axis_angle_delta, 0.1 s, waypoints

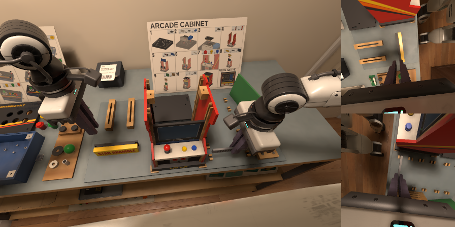R 313 -245 76, 1 0 -100, 100 -3 1, 5. L 407 188 152, 0 0 -100, -100 3 0, 12. Base. Head -8 54. Camera 142 -10 547, 58 -8 -81, -14 -99 0

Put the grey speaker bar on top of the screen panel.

right position: 0.1 0.2 10.1; rotation: 0.24 0.97 0.03 0.5; gripper: 0.0
left position: 0.0 0.0 0.1; rotation: 0.95 -0.30 -0.02 0.4
base: 0.0 0.0 0.0
head: -0.6 -0.1
